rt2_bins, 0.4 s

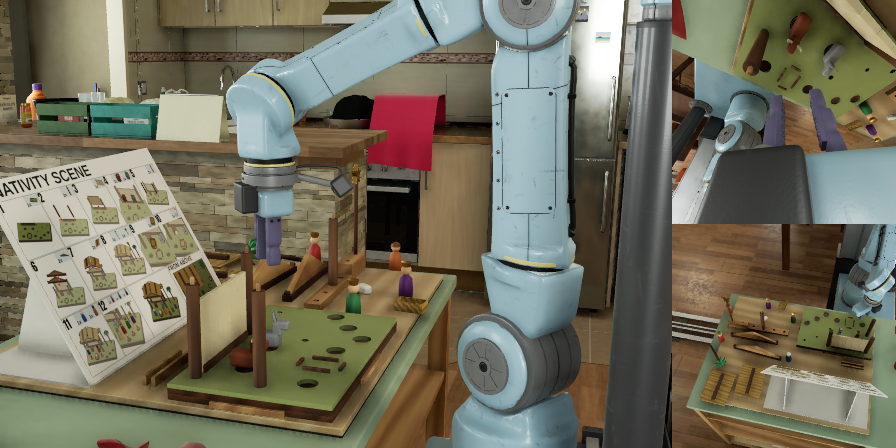R 370 10 195, -1 -1 -100, 68 -73 0, 26. Base. Camera 3 922 446, 29 -93 -21, -96 -30 0

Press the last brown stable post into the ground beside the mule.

0 137 53 129 129 128 118 164 128 128 128
